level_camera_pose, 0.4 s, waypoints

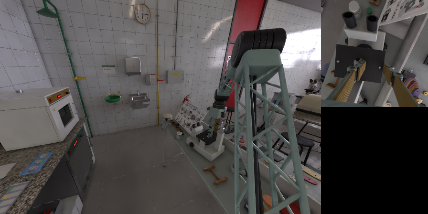R 462 552 795, -1 100 0, 83 1 56, 66. Base. Camera 713, 0 37 93, 100 0 0
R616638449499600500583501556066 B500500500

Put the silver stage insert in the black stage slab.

R616638449499600500583501556087
